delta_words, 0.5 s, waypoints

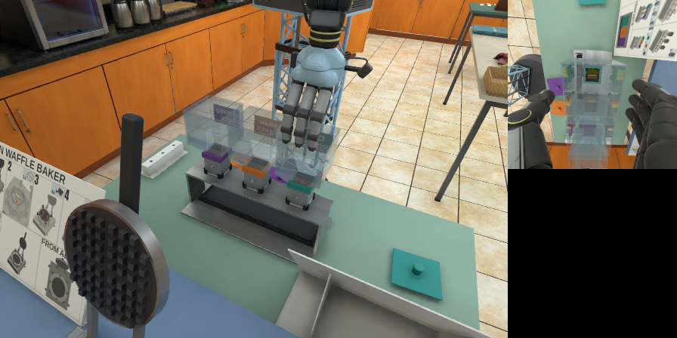R 142 341 628, 0 100 0, -47 0 -88, 134, tips 0 -80 176, 30 78 178, 0 78 178, -30 78 178. Camera 732, 1 61 79, 100 -2 0

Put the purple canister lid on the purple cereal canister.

R right 8 up 26 away 101 ccw 2 close 31t500514500i500481500m500481500r500480500
